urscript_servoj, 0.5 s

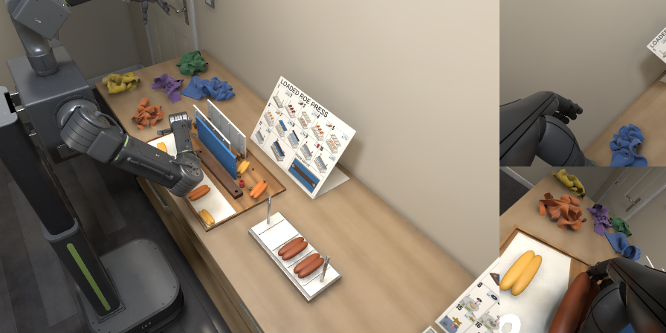R joints 42 23 -75 100 43 -53 5, 422 66 60, 2 2 -100, 39 92 3, 81, tips 13 -18 100, 18 95 101, 4 94 103, -10 87 102, -24 86 87. L joints 136 79 -113 113 83 -64 32, 512 348 452, 20 -2 -98, -98 9 -20, 81, tips 13 10 103, 18 -89 104, 3 -90 105, -11 -90 102, -24 -88 86. Torso joints 862. Base. Camera 11 -1053 1082, 39 58 -71, 83 -56 0
servoj([0.7360, 0.3955, -1.3032, 1.7464, 0.7440, -0.9224, 0.0852]) # right
rq_move(0) # right
set_thumb([0.013, -0.018, 0.100]) # right
set_index([0.018, 0.095, 0.101]) # right
set_middle([0.004, 0.094, 0.103]) # right
set_ring([-0.010, 0.087, 0.102]) # right
set_little([-0.024, 0.086, 0.087]) # right
servoj([2.3733, 1.3753, -1.9760, 1.9745, 1.4442, -1.1226, 0.5503]) # left
rq_move(0) # left
set_thumb([0.013, 0.010, 0.103]) # left
set_index([0.018, -0.089, 0.104]) # left
set_middle([0.003, -0.090, 0.105]) # left
set_ring([-0.011, -0.090, 0.102]) # left
set_little([-0.024, -0.088, 0.086]) # left
set_torso([0.862])
set_base([0.000, 0.000, 0.0000])

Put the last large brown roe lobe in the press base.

servoj([0.6267, 0.9041, -1.0930, 2.1605, 0.7276, -0.8861, 0.3592]) # right
set_thumb([0.012, -0.015, 0.101]) # right
set_index([0.018, 0.089, 0.104]) # right
set_middle([0.004, 0.091, 0.104]) # right
servoj([2.3722, 1.3775, -1.9770, 1.9739, 1.4434, -1.1210, 0.5482]) # left
set_base([0.000, 0.000, 0.0001])
